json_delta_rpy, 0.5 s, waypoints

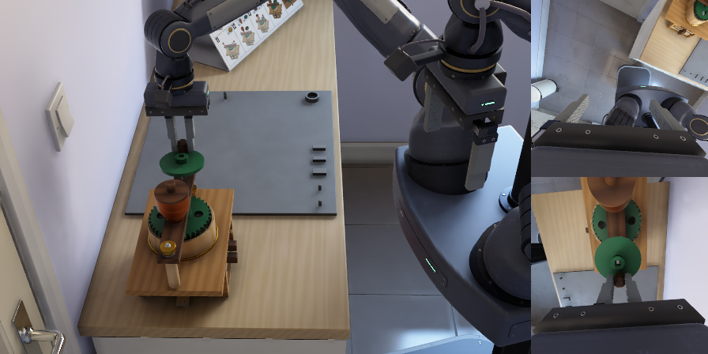R 559 -243 226, 2 9 -100, 96 -28 0, 19. L 267 220 493, 0 0 -100, 0 -100 0, 110. Base. Camera 653 864 1070, -17 -74 -65, -97 25 -4

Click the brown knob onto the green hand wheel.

{"right": {"position": {"x": -0.1, "y": -0.5, "z": -1.7}, "rotation": {"roll": 1.2, "pitch": -0.7, "yaw": -0.1}, "grip": 0.00}, "left": {"position": {"x": 0.2, "y": 0.1, "z": 0.0}}, "base": {"forward": -0.1, "left": -0.1, "turn_left": 0.0}}
